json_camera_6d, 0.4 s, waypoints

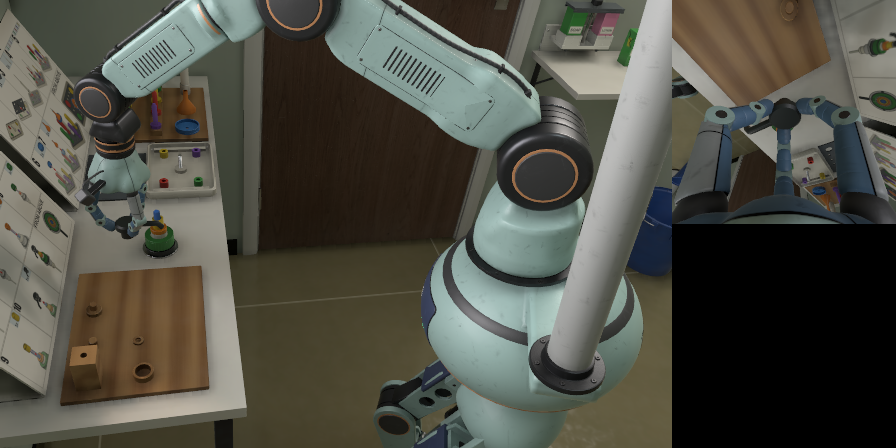R -364 -2 1070, -10 77 63, -67 -52 53, 30, tips 0 -22 146, 21 12 146, -21 12 146. Base. Camera 835, 10 -77 -63
{"arm": {"position": [-0.364, -0.002, 1.070], "rotation": [-0.736, 0.363, -0.571, -0.669, -0.520, 0.531], "gripper": 0.030, "thumb": [0.000, -0.022, 0.146], "index": [0.021, 0.012, 0.146], "middle": [-0.021, 0.012, 0.146]}, "base": [0.000, 0.000, 0.000]}

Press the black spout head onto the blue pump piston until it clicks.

{"arm": {"position": [-0.335, -0.050, 1.126], "rotation": [-0.737, 0.366, -0.569, -0.668, -0.521, 0.531], "gripper": 0.016, "thumb": [0.000, 0.006, 0.129], "index": [-0.016, -0.009, 0.118], "middle": [0.016, -0.009, 0.118]}, "base": [0.000, 0.000, 0.000]}
